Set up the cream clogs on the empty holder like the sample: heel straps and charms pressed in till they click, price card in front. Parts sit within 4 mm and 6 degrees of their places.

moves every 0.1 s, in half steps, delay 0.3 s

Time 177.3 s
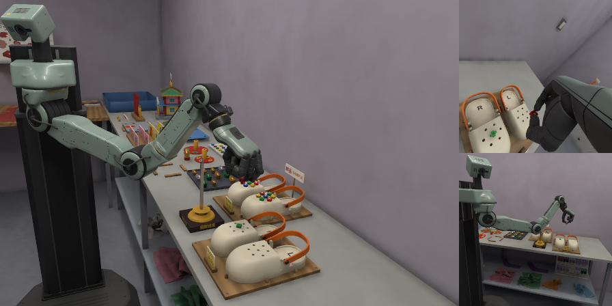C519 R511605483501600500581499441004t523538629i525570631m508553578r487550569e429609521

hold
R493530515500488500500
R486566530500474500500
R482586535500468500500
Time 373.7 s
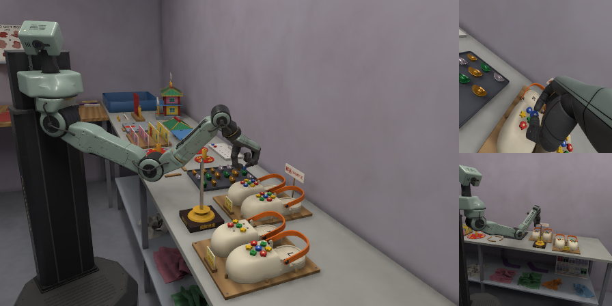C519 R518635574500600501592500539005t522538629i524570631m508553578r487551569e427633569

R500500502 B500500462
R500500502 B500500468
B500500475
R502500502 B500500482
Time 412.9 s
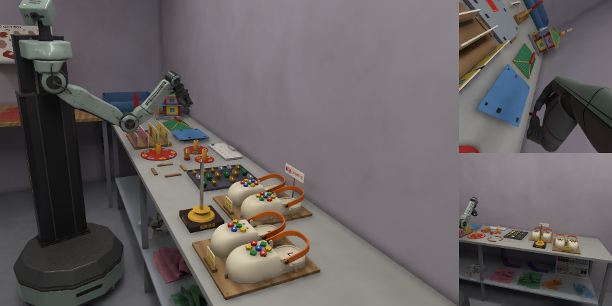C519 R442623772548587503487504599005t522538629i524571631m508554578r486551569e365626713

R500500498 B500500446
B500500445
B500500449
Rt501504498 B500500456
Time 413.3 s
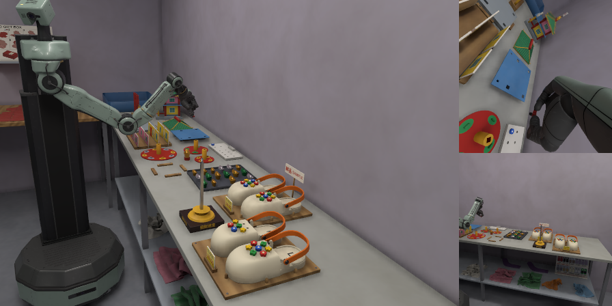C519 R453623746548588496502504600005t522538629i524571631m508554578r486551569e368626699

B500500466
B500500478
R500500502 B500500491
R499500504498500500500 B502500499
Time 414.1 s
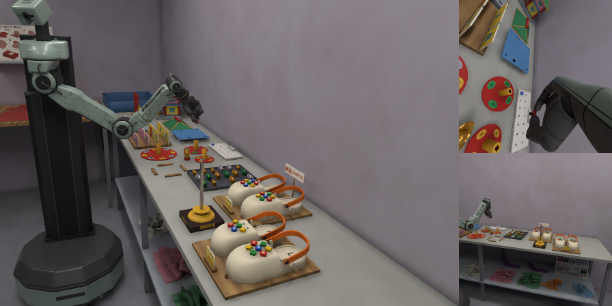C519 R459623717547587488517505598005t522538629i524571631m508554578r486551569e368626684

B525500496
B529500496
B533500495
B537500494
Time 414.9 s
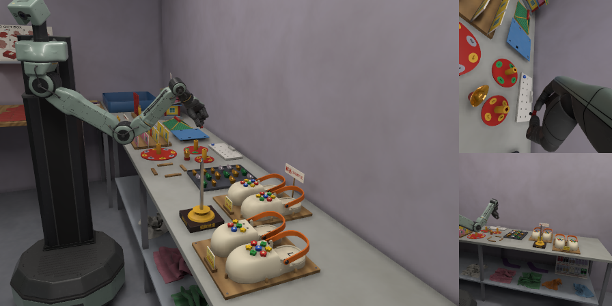C519 R469623689547587486519505598005t522538629i524571631m508554578r486551569e377626658

B553499492
B556499491
B559499493
B560500493
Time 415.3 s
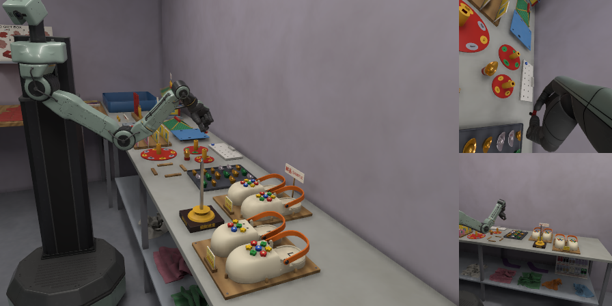C519 R477623663546587485522505597005t522538629i524571631m508554578r486551569e384626635

B562500492
B563499490
B564499489
B564499492
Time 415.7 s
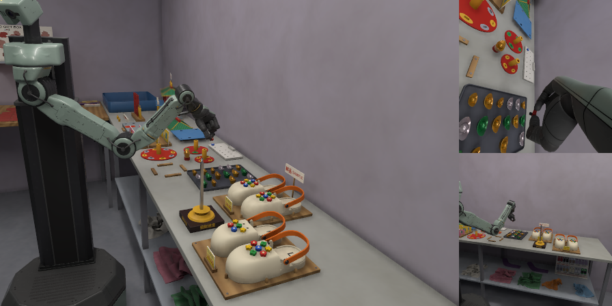C519 R485623633546587484524505597005t522538629i524571631m508554578r486551569e392626607

B565499492
B565499491
B565500492
B564500492
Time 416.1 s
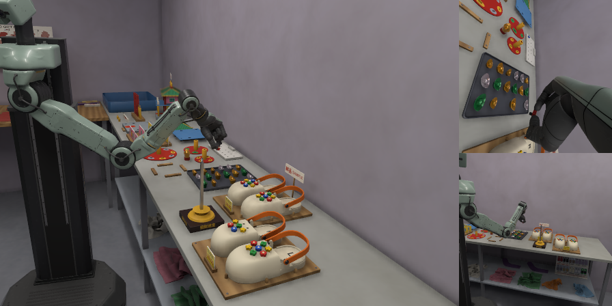C519 R494623599545587483527505596005t522538629i524571631m508554578r486551569e400626576

B563499490
B562499490
B561500492
B558500493
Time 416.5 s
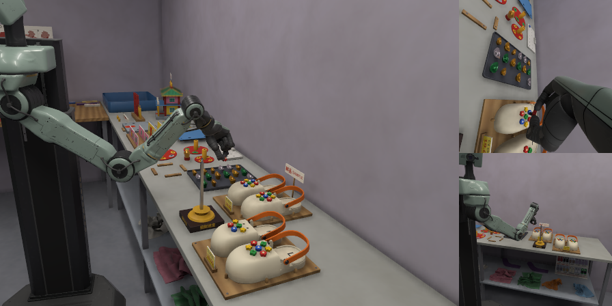C519 R501623566545587481530505595005t522538629i524571631m508554578r486551569e406626545

B556499491
B553499491
B550500494
B548500495
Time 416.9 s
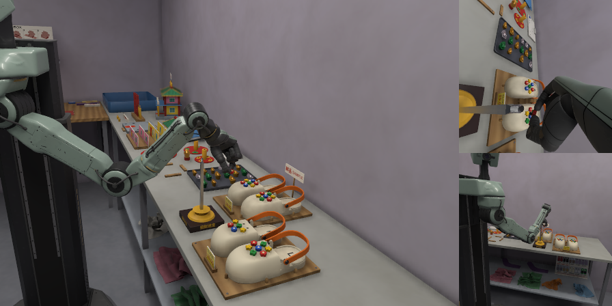C519 R507623535544587480533505594005t522538629i524571631m508554578r486551569e412626517

B545500493
B541500493
B537500494
B533500495
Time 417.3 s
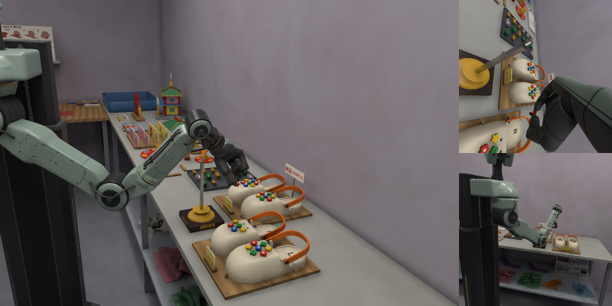C519 R511623510544587479534505594005t522538629i524571631m508554578r486551569e415626494

B529500496
B524500496
B520500496
B516500497
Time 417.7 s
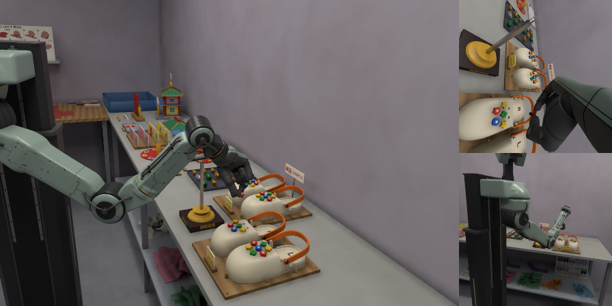C519 R514623493544587479536505593005t522538629i524571631m508554578r486551569e418626478

B512500498
B507500499
hold
hold
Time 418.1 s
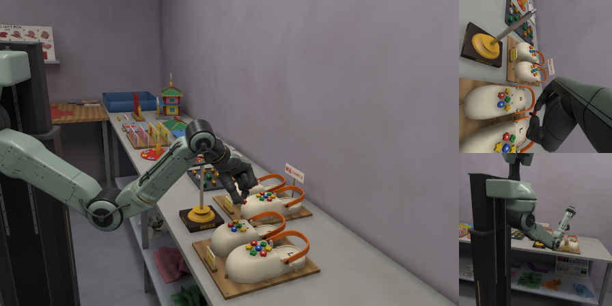C519 R515623483544587479537505593005t522538629i524571631m508554578r486551569e419626470

hold
hold
hold
R501506504498488498500
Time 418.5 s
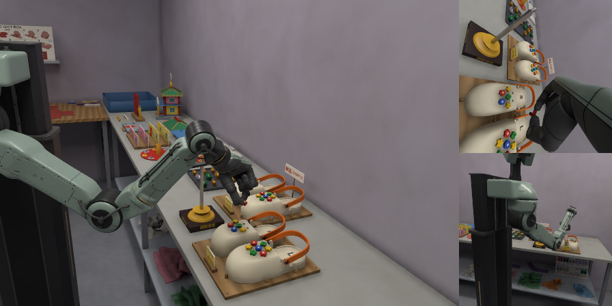C519 R515623483544587478537505593005t522538629i524571631m508554578r486551569e419626469

R502514511497476493500
R502518511498470491500
R502518509498466491500
R502518509498464491500
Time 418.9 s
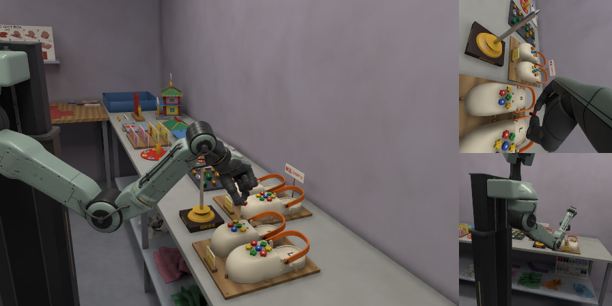C519 R515624484547586482528505596005t522538629i524571631m508554578r486551569e419626469

R502520511500466490500
R504520511500466490500
R504518509500466492500t501505498
R504518509502466492500
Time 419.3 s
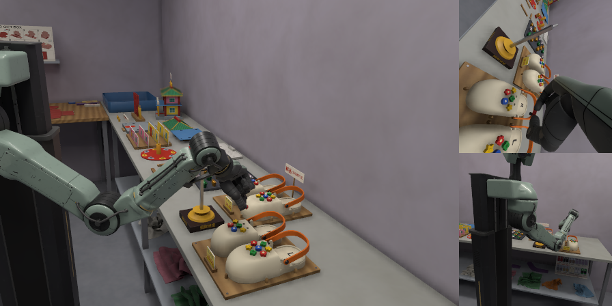C519 R516629487557582494502505600005t522538629i524571631m508554578r486551569e418627467

R504520509502466490500
R504520511502466490500
R504518511504464493500
R504518509504464493500
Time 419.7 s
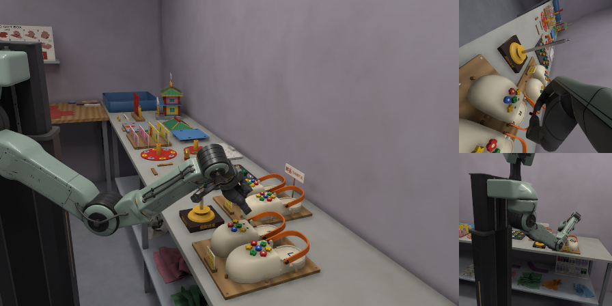C519 R518633490562578511476506597005t523538629i524571631m508554578r486551569e419625464

R506520509504466493500
R506520509504466493500
R506520509504466493500
R507524508504470493500
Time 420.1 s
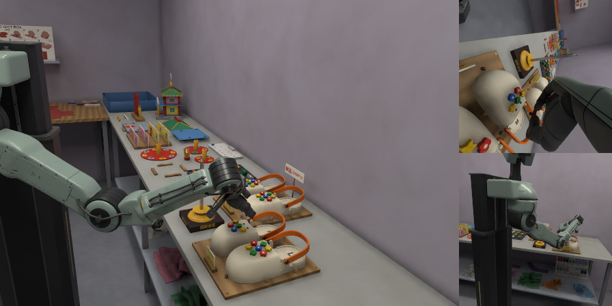C519 R519637494561573530451506587005t523538629i524571631m508554578r486551569e422620463

R505530505503476495500
R501534504503484496500
R502532502
R500520500
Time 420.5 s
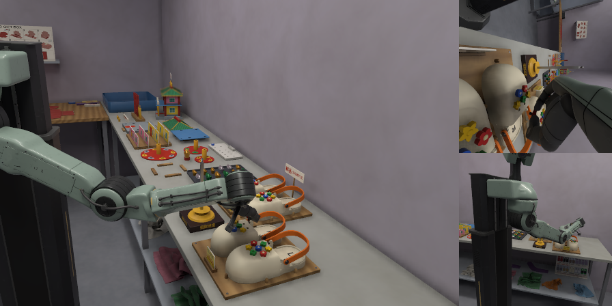C519 R520643496556569546432506573005t523538629i524571631m508554578r486551569e427610461

R498506500500500500500
hold
hold
hold
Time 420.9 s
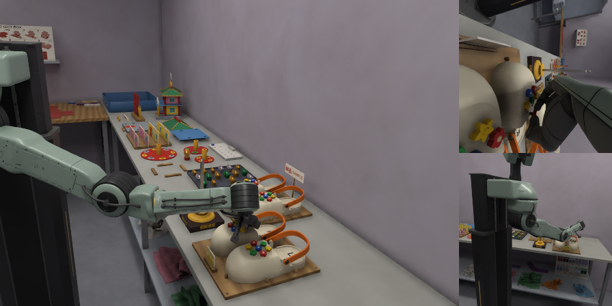C519 R520647496555568548430506571005t523538629i524571631m508554578r486551569e427609461

hold
hold
hold
R500500498
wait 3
R498498500505502497500
R498498500511506496500
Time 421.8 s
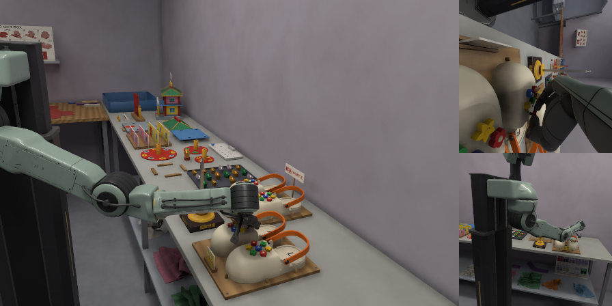C519 R520647496555568548430506571005t523538629i524571631m508554578r486551569e428609461

R498500500513508495500
R498500502513508495500
R496500501511506496500
R498500500509504496500
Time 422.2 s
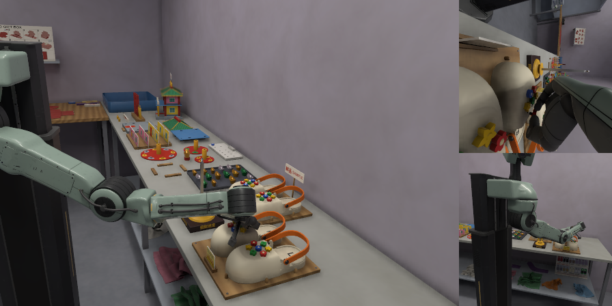C519 R520647496559563550433503574005t523538629i524571631m508554578r486551569e425614460

hold
R498500500
R498498500502500500500
hold
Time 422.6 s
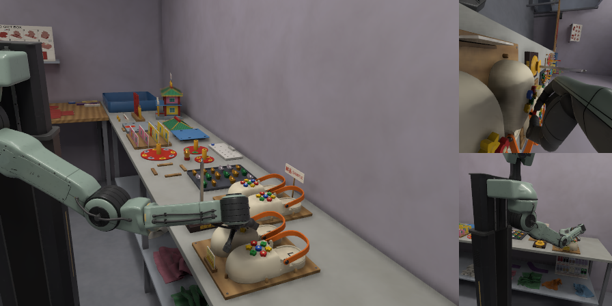C519 R520647496562559552436500577005t523538629i524571631m508554578r486551569e422619459

R500500500
hold
hold
R500500500500502502500
R502502500501504504500
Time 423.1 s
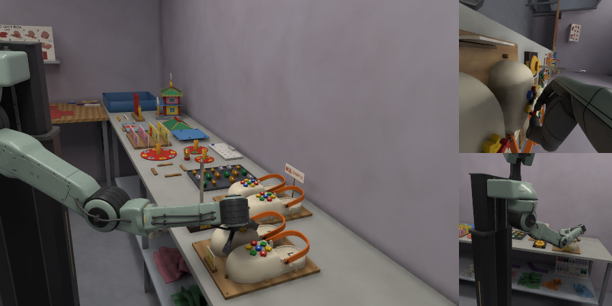C519 R520647496562558553436499577005t523538629i524571631m508554578r486551569e422619459

R502502500501502506500
R500502500501502504500
R500506500
R500512500
R500508500
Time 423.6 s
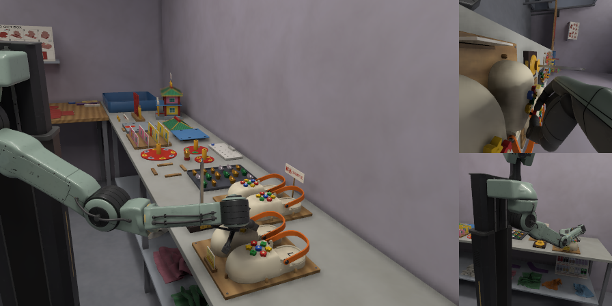C519 R520647496561560552437497578005t523538629i524571631m508554578r486551569e423618459

hold
hold
R498504500
R498506500
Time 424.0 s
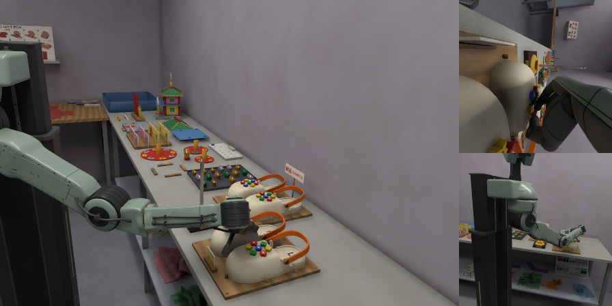C519 R520649496561560552438496578005t523538629i524571631m508554578r486551569e422619459

R498506500500500502500
hold
hold
hold
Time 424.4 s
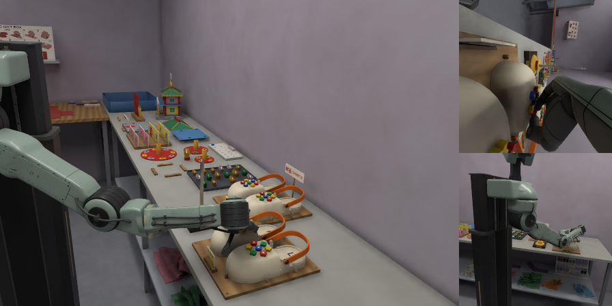C519 R520649496561560552438496578005t522538629i524571631m508554578r486551569e422619459

hold
Rt500502499i500498499
Rt499500500i500499500
Rt500499500i500501500
hold
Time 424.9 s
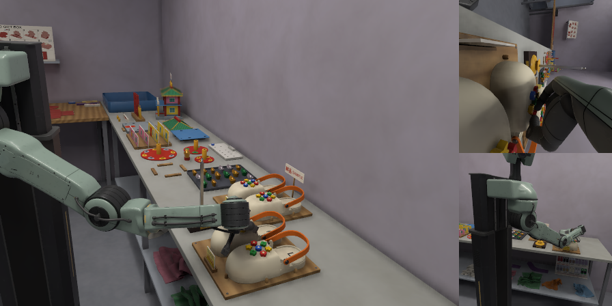C519 R520649496561561552438496578005t522538629i524571631m508554578r486551569e422618459

Rt501498500i500502500
Rt500498500i500502500
Rt500495500i499507500m500500501
Ri499510500m500499506r500498505
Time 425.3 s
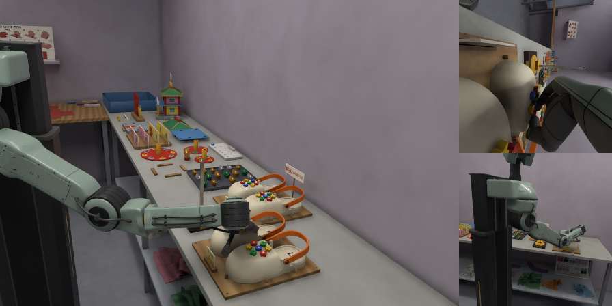C519 R520649496561561552438496578006t522537629i524571630m508554578r486551569e422618459

Rt500498500i499510500m500499508r500499506
Ri499507500m500499508r500499507
R494482499500502500500m500500506r501499506
R487452493498504500500
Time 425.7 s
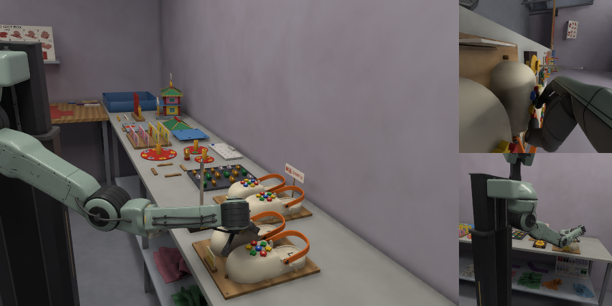C519 R520649496560561552438496578015t523533629i523580630m508553583r486550573e422619459

R476446487498508502500i501497500m500500502r500499503
R461472480497512504500t500502499i500499500r500500501
R452496476497516505500t500504498i500497499m500500497r500500497
R450502475497516505500t500501500i500498500m500500501r500500501
